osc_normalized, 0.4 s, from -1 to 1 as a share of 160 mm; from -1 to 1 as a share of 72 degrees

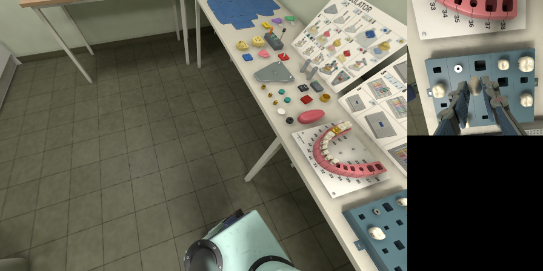R 484 -51 148, 0 0 -100, 100 -7 0, 21. Base. Camera -48 192 615, 24 43 -87, 87 -49 0

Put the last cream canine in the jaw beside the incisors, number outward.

[-0.057, 0.601, 0.007, 0.000, -0.001, 0.304, 0.76, 0.000, 0.000, 0.000]
